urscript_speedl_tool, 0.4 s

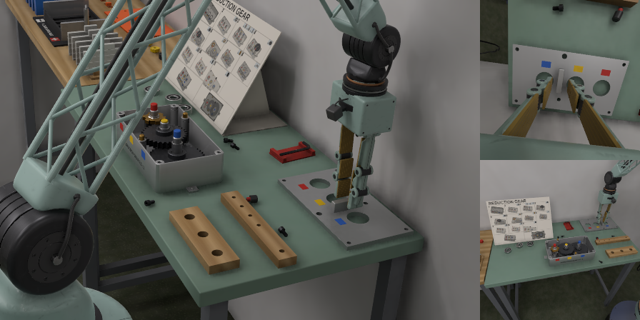R 278 818 1444, -1 100 0, -43 0 90, 40. Base. Camera 869, 2 46 89, 100 -5 0

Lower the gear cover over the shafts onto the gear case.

speedl(in_tool([0.001, -0.001, 0.033, 0.00, 0.00, 0.00]), a=5)
rq_move(198)
set_base([0.000, 0.000, 0.000])
